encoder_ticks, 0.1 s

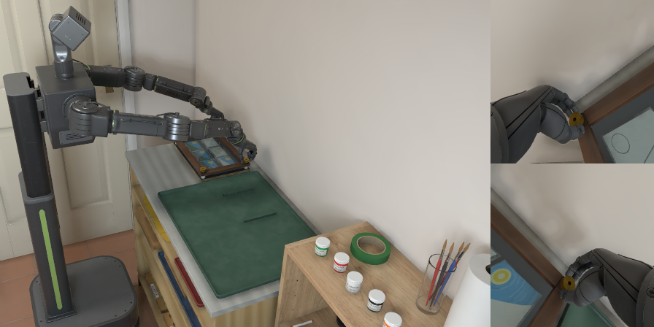R joints 81 16 -108 42 80 -36 32, 727 -154 898, 0 0 -100, 99 11 0, 21, tips 12 22 104, 20 55 105, 5 56 105, -8 34 56, -18 32 50. L joints 75 17 -92 46 56 -48 50, 723 156 898, 0 0 -100, -99 -11 0, 20, tips 14 -23 104, 20 -55 105, 5 -56 105, -9 -33 55, -18 -33 50. Torso joints 769. Base. Camera -142 -1773 2000, 40 75 -52, 90 -44 6
2970,2232,818,2526,2958,1639,2410,21,12,22,104,20,55,105,5,56,105,-8,34,56,-18,32,50,2904,2242,1006,2568,2680,1502,2616,20,14,-23,104,20,-55,105,5,-56,105,-9,-33,55,-18,-33,50,769,0,0,2048

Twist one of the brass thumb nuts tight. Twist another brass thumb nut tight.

2987,2201,769,2533,2852,1570,2690,3,15,46,95,18,43,101,4,45,100,-8,34,54,-18,32,48,2891,2267,1044,2559,2798,1567,2346,2,17,-54,91,18,-40,100,4,-41,99,-9,-33,52,-17,-33,48,769,0,0,2048
